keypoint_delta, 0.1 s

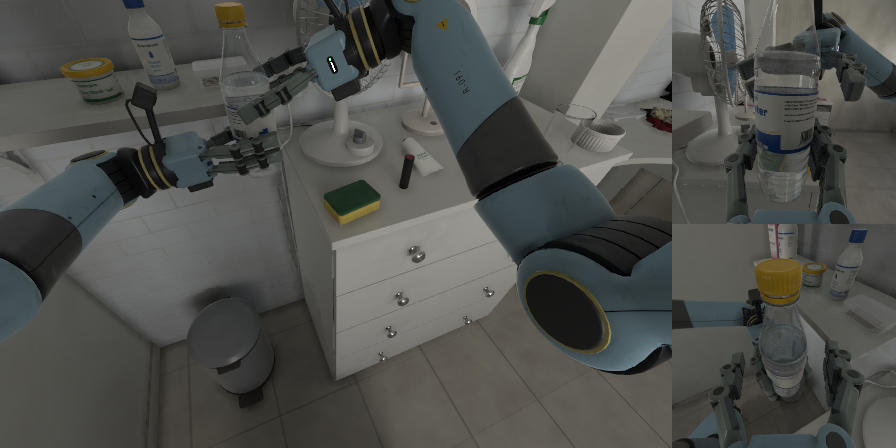R -111 161 392, -90 43 4, 5 1 100, 92. L -103 222 399, 92 -8 39, 39 -1 -92, 55. Head -21 46. Camera 1334, 0 72 69, 100 0 0

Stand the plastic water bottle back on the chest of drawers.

R489507500500501501500501501 L500499500497501508504501491
